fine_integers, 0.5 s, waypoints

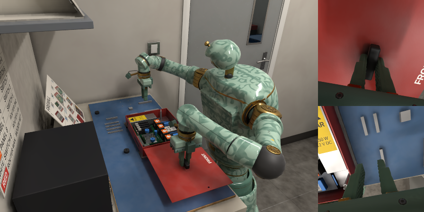R 428 -309 128, 0 0 -100, 0 -100 0, 24. L 432 210 81, 0 0 -100, -100 -1 0, 16. Base. Camera 787 850 703, -32 -83 -46, -93 36 1
42771,-30855,12802,31372,77,-34,2400,43178,20970,8070,-22308,22098,-30,1551,0,0,0

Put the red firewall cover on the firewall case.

42702,-30896,12836,31425,159,67,2400,43262,12179,12898,-22344,22087,55,26,-8,-4,0
